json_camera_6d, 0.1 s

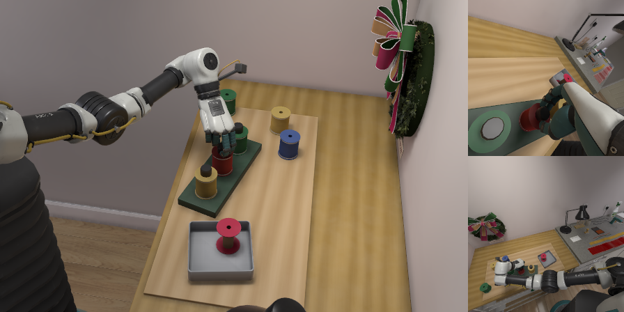R -30 -26 1432, -3 74 67, 41 62 -67, 25, tips 9 27 124, 25 66 125, 6 67 126, -11 43 56, -22 41 51. Base. Camera 1945, 3 -74 -67
{"arm": {"position": [-0.030, -0.026, 1.432], "rotation": [0.913, -0.256, 0.319, 0.408, 0.625, -0.666], "gripper": 0.025, "thumb": [0.009, 0.027, 0.124], "index": [0.025, 0.066, 0.125], "middle": [0.006, 0.067, 0.126], "ring": [-0.011, 0.043, 0.056], "little": [-0.022, 0.041, 0.051]}, "base": [0.000, 0.000, 0.000]}

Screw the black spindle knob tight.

{"arm": {"position": [-0.030, -0.026, 1.432], "rotation": [0.916, -0.250, 0.314, 0.400, 0.627, -0.668], "gripper": 0.045, "thumb": [0.012, 0.016, 0.124], "index": [0.024, 0.078, 0.126], "middle": [0.006, 0.077, 0.126], "ring": [-0.011, 0.042, 0.059], "little": [-0.021, 0.039, 0.054]}, "base": [0.000, 0.000, 0.000]}
